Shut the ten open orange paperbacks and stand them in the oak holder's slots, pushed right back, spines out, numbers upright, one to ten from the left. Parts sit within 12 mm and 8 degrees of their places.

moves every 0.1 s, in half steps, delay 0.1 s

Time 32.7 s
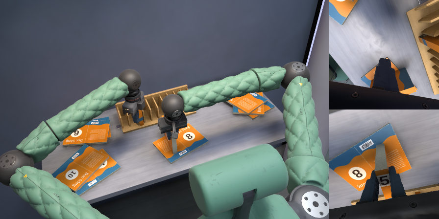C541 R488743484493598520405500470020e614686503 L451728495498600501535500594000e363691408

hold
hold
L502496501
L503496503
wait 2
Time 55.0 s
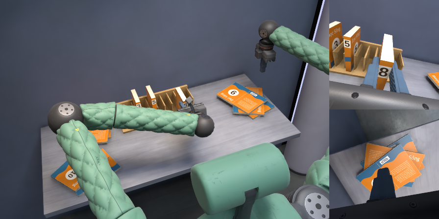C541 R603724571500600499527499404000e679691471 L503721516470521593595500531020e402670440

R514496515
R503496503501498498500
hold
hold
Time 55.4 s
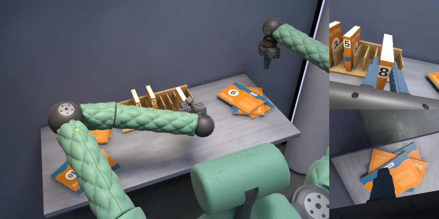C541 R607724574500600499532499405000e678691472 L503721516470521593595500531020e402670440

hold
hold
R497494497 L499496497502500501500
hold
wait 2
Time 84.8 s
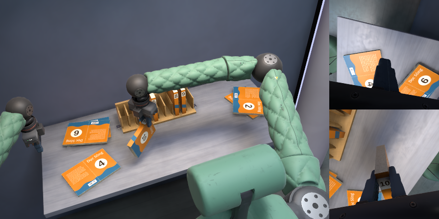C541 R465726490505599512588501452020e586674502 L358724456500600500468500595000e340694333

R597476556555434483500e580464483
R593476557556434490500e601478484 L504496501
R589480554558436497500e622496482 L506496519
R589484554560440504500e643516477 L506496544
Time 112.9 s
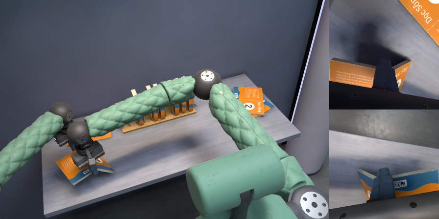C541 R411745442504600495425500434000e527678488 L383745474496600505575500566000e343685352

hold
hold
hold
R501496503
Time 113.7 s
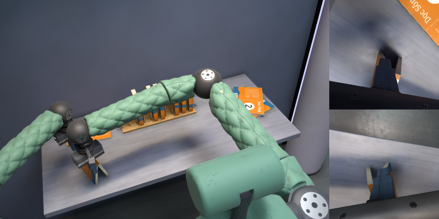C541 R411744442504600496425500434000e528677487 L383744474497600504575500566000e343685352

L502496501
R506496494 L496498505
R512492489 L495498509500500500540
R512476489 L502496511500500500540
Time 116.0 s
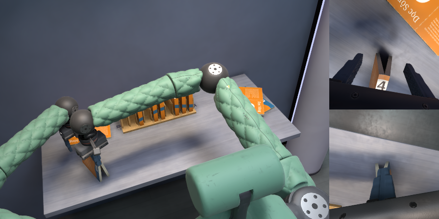C541 R419733445504600496429500430000e534672489 L389744480498600502575500566079e345682360

R596488583502468501500 L534508463476500477500
R592488578502470501500 L532506462476500477460e501508515
R574492561500476500500 L520502477484498486460e502506518
R554492546500482500500 L510498491493500496460e502504513
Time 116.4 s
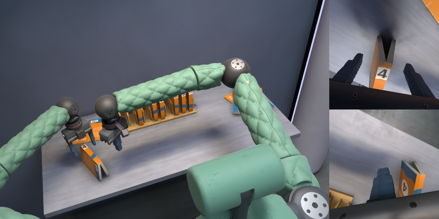C541 R438731462502600498446499416000e555674497 L395746473513598486575500566079e346683362

R527496520 L503498497500500500460e502506513
R509496505 L501496498500500500463e502500511
L501496498e502500511
hold
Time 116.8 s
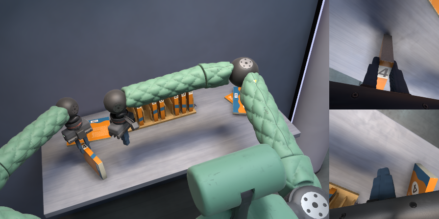C541 R442731466503600498451499413000e563675500 L395746473514598484575500566020e346683362

hold
L503496499500500500494
hold
L503496499
hold
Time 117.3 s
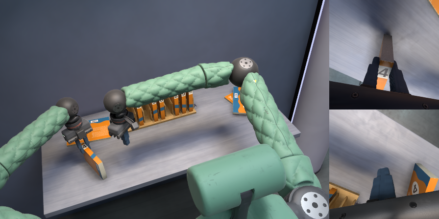C541 R443731466503600498450499413000e563675500 L395746473514598484575500566020e346683362

R504496501 L503494499
R516496510500496500500 L503486499
R532494524500490500500 L506472500501500503500
R556492547502482501500e552514514 L523450508510502508500
R577490564501476503500e577516516 L543430517520506515500
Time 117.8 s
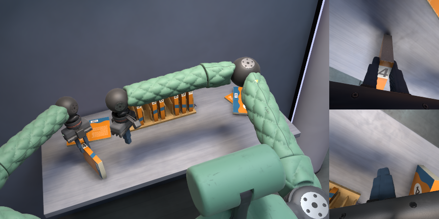C541 R445731469503600498453500412000e567676501 L396744473513598485575500566020e346682362

R591488575499472502500e588522515 L570424530533512528500
R594488578500470500500e587528513 L593428542547516537500
R594488583500470500500e590528509 L612436551555518542500
R592488582502470501500e589526505 L617446553560518541500
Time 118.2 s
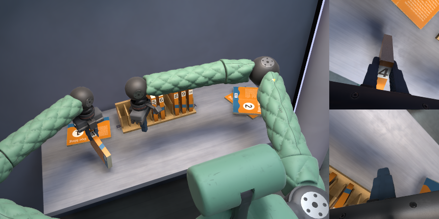C541 R463729484502600499472499404000e587679503 L409730479493599509580500560020e349673365

R591488580502470501500e587522500 L618462551563518538500
R591488580500470500500e585526497 L620472551566520537500
R592488578500470500500e582524494 L622484552564520535500
R592490582501470503500e581526492 L626494551567520533500
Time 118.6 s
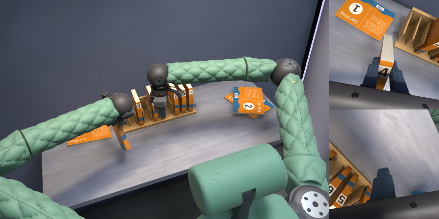C541 R482727502502600499494499400000e607683503 L433722491470579554587500549020e358662377

R592490582501470503500e575526490 L625498549567518531500
R593490580500470500500e570524488 L621500543565518526500
R589488575500472500500e561522487 L593500530549514519500
R582488570500474500500e555520487 L562500517534510512500
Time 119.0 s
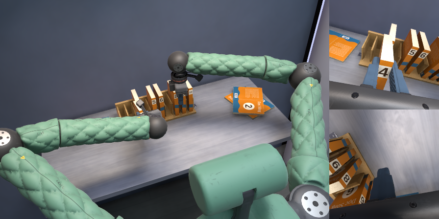C541 R502725520500600499517499401000e625687500 L459721502466536587593500536020e371658402

R561490550502480501500 L527496507517504506500
R536492529502488501500 L506498500
R516494514500494500500 L497498497502500501500
R505494504
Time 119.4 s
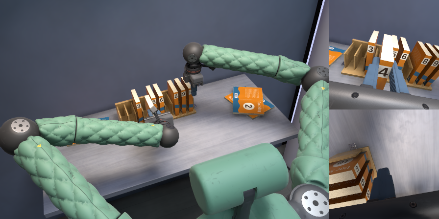C541 R516724532500600500531500405000e636689497 L468721504468521592595500532020e377660411

hold
hold
L501496498
hold
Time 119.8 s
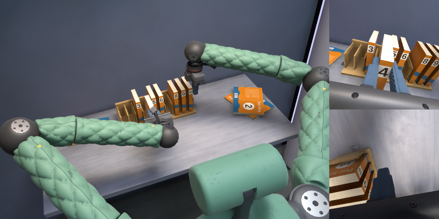C541 R517724533500600499532499405000e636690497 L468721504469521593595500532020e377660411

R497498497 L499496497
R494498494 L495496496
hold
hold
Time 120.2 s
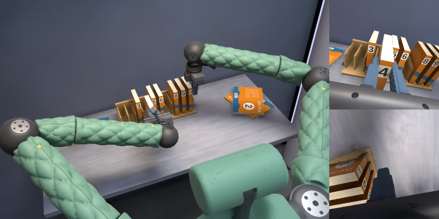C541 R516724532500600499532499405000e636690497 L468721504469521593595500532020e377660411

L499496497502500501500
R501496498
L498498499
L497500509
R499496497 L491504527
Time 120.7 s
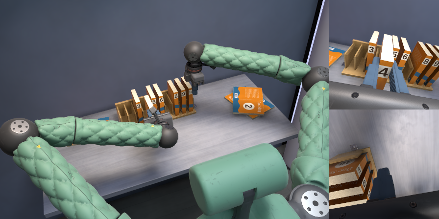C541 R516724532500600499532499405000e636690497 L467721504469521593595500532020e377660411

L483510549502500501500
L475516568
L472518577
L473516580
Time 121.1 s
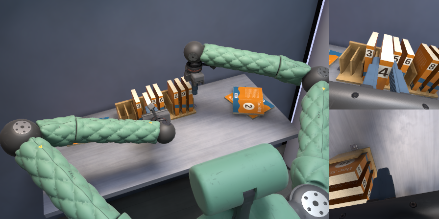C541 R516724532500600499532499405000e636690497 L464724515468520593595500532020e377664413

L476518570e508526526
L481520555e509524524
L488518536e507522522
L492514518
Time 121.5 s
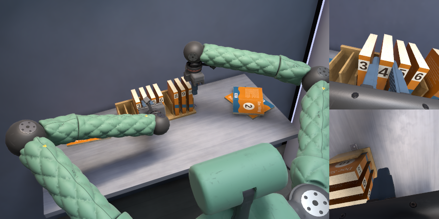C541 R516724532500600499532499405000e636689497 L459729530469520593595500532020e378668417

L495504509
L497500503
L499498502
L500500500502500501510
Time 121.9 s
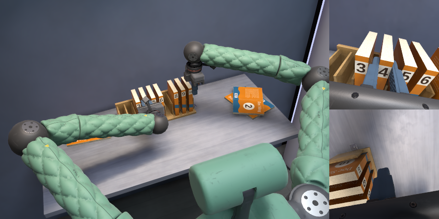C541 R516724532500600499532499405000e636689497 L458732534469520593595500532020e378670418

L498498499502500501504
hold
L499496497501500498500
hold
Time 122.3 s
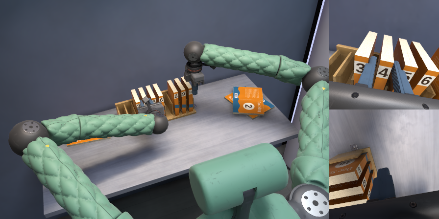C541 R516724532500600499532499405000e636689497 L457732534468520593595500532030e378670419

hold
hold
hold
L503494484
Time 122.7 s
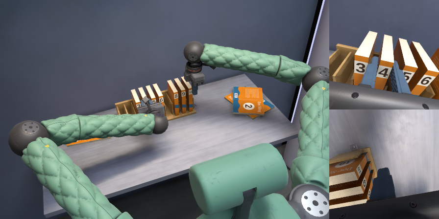C541 R516724532500600499532499405000e636690497 L458732534469520593595500532024e378670418

L509490467
L516484446
L518484430496500499500e494488485
L495496422479500493500e477480461
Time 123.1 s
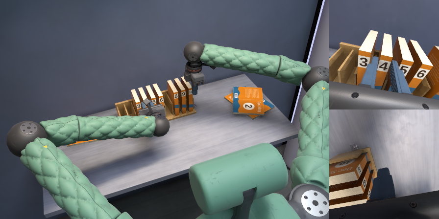C541 R516724532500600499532499405000e636689497 L460730528469520593595500532024e377669417

L466510419458496486500
L437520424442486478500
L425526428436474472476
L431524436443454470500
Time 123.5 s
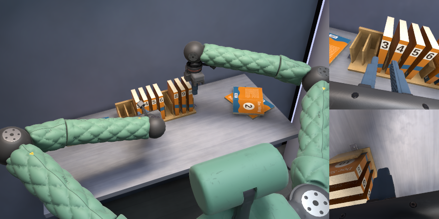C541 R516724532500600499532499405000e636689497 L454732511468546583593500536024e370664404

R496498499500498500500 L438522441451436469500e503490497
R480502495501492498500 L447518444460426468500
R458508488501486498500 L451514445465420465500
R421514477503474499500e424504525 L450514447471420461500e486526497
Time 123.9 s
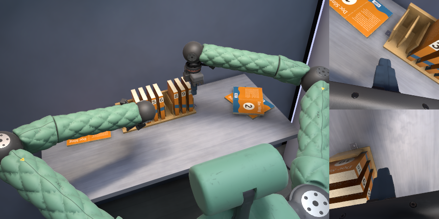C541 R514724532500600499534499406000e634690498 L440737499457579544570498571000e368662398

R390520471503464497500e397506530 L454514448478420459500
R370524466503458497500e375508531 L456512449485418457500
R366526465503456497500e366508526 L459512454492418455500
R368526466503454497500e366512520 L460510457499418460500
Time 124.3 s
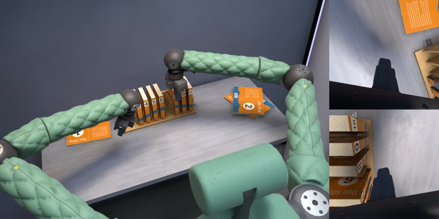C541 R493729527502600501556500417000e615690503 L430741488470595506518499598000e362667393

R366526465503454499500e362516514 L460508457505416468500
R369524468503456499500e365516507 L457506460505416480500
R371526469504456499500e365520500 L453506459503414491500
R372528471504456499500e365522494 L451508458501412498500
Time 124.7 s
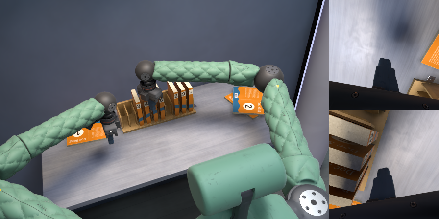C541 R464735520504600504580499440000e588690506 L421743479494600497457500590000e352675378

R377526475504458499500e369522487 L451508458500412500500
R380522480504460501500e376520481 L451508458500412500500
R381522485504462501500e376520475 L451508458500412500500
R380520493504462501500e374520468 L451508458499414502500
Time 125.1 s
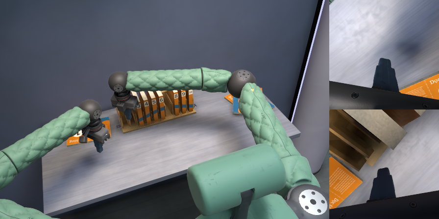C541 R436741514503600507595499468000e561693504 L410746470498600495411500545000e347679364

R382520500504462501500 L454506461499420502500
R385520514504466501500 L467504472500438500500
R383520526506466502500 L481500483500458500500
R385518533505466504500e368526436 L492498491500480500500
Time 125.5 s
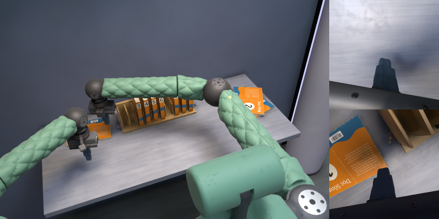C541 R410746514501600510600499495000e536697496 L400748462501600495401500489000e344683352

R396516532503470503500e373522427
R422510524504478501500 L503496499
R450504517504486501500 L503496499
R480498510503492503500
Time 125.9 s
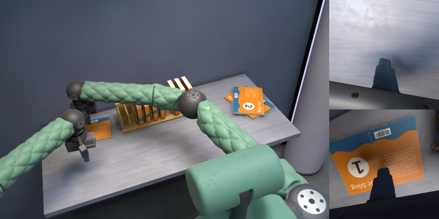C541 R387751520499599511598499517000e512700483 L398748461502600495402500480000e343683351

R498496506
hold
hold
hold
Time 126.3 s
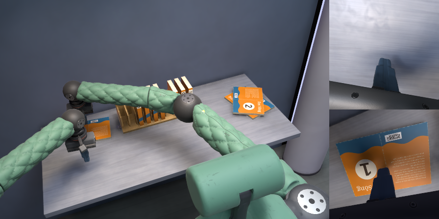C541 R384751522497599512598500521000e509700481 L399748461501600495402500480000e344683351

hold
R506496500
R508496501 L506496500
hold
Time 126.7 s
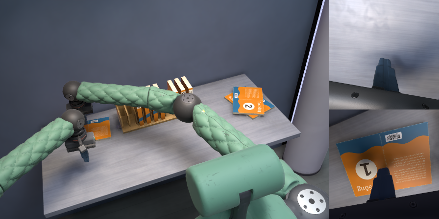C541 R384751522497599512598500521000e509700481 L398748461501600495402500480000e343683351

R504496499
L501498498
hold
R503502497
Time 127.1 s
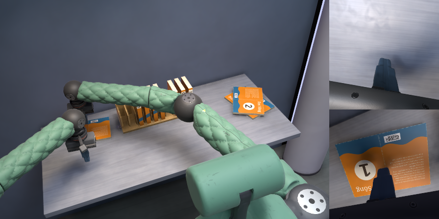C541 R385751522497599512598500521000e509700481 L399748462501600495402500480000e344683351

R505520498500502500500
R505540498
R503550497
R503546497498500499500
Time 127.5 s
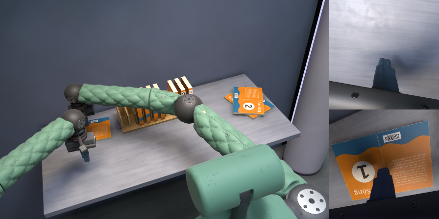C541 R385756522497599512598500520000e510703482 L399748461501600495402500480000e344683351

R503532497
R504516495
R506506489
R511502480e491504495
